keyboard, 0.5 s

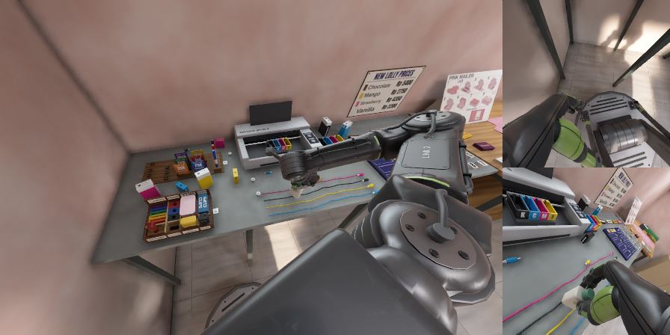R 180 526 383, 0 100 0, 75 0 66, 20, tips 15 30 124, 24 64 125, 7 65 125, -10 43 56, -22 42 51. L -207 786 -105, 67 74 -4, 53 -52 -67, 96, tips 15 12 123, 21 -106 124, 4 -106 125, -13 -107 122, -28 -104 102. Base. Head -33 48. Camera 1418, 0 74 67, 100 0 0

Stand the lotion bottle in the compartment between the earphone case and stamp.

R> a105 r23 s10 k1 q13 l3 x15 thumb 1 2 -1 index 0 -1 0 middle 0 -1 0
